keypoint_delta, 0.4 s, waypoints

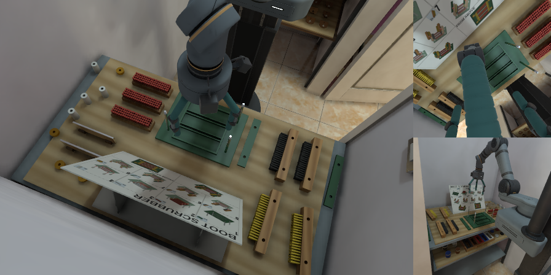R 17 573 311, 0 100 0, -93 0 37, 128. Base. Camera 838, 5 91 41, 100 -5 0

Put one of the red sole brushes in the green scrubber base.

R501500499500500501500500501 B499431500
